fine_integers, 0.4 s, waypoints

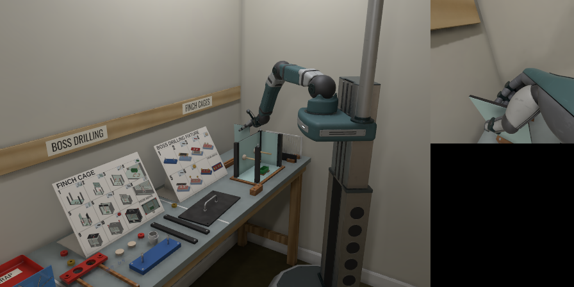R 362 -675 174, 73 -35 -59, -44 -90 -2, 24, tips 15 7 124, 21 45 119, 5 47 118. Base. Camera 500 1540 798, 2 -95 -31, -100 -1 -2
36201,-67519,17393,25695,-6099,13160,2392,1523,704,12432,2080,4536,11947,473,4657,11822,0,0,0

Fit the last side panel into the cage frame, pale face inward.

36194,-67513,17382,25701,-6111,13151,0,1459,3413,12360,2080,4528,11947,497,4647,11837,8,0,4
